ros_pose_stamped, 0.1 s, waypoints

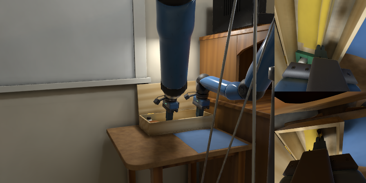R 623 -207 765, 19 0 -98, -98 0 -19, 2. L 624 -19 766, 19 0 -98, -98 1 -19, 2. Base. Camera -437 484 1107, 95 -29 -14, -30 -95 -3
right_pose: {position: {x: 0.6232, y: -0.2066, z: 0.7653}, orientation: {x: -0.704, y: 0.704, z: -0.067, w: 0.070}}
right_gripper: {position: 0.0023}
left_pose: {position: {x: 0.6243, y: -0.0188, z: 0.7662}, orientation: {x: -0.702, y: 0.706, z: -0.068, w: 0.066}}
left_gripper: {position: 0.0020}
base: {forward: 0.0000, left: 0.0000, turn_left: 0.000}

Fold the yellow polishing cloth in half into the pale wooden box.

right_pose: {position: {x: 0.6146, y: -0.2065, z: 0.7574}, orientation: {x: -0.705, y: 0.705, z: -0.055, w: 0.055}}
right_gripper: {position: 0.0000}
left_pose: {position: {x: 0.6155, y: -0.0184, z: 0.7585}, orientation: {x: -0.703, y: 0.707, z: -0.056, w: 0.054}}
left_gripper: {position: 0.0000}
base: {forward: -0.0002, left: 0.0003, turn_left: 0.000}
